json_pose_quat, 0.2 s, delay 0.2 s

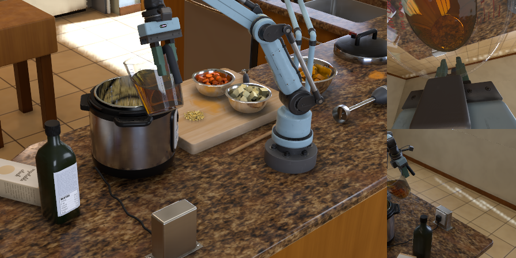R 347 219 375, -24 33 -91, -81 -59 0, 23. Camera 175 1700 1017, 6 -88 -48, -100 -8 2
{"arm": {"position": [0.347, 0.219, 0.375], "rotation": [0.094, -0.871, 0.445, 0.187], "gripper": 0.023}}

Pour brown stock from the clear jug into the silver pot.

{"arm": {"position": [0.352, 0.211, 0.382], "rotation": [0.127, -0.855, 0.437, 0.248], "gripper": 0.000}}
